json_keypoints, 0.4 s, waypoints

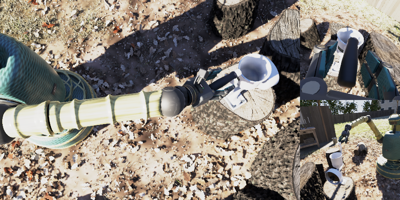R 995 -29 918, 69 53 -50, 62 -79 1, 62. Camera 863 -355 1689, -12 29 -95, 99 14 -9
{"arm": {"points": [912.4, -93.0, 977.4, 969.7, 3.0, 917.6, 1020.0, -61.5, 918.3]}}

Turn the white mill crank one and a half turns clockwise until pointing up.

{"arm": {"points": [898.8, -105.3, 987.4, 944.2, 5.8, 927.3, 1018.3, -88.9, 928.6]}}
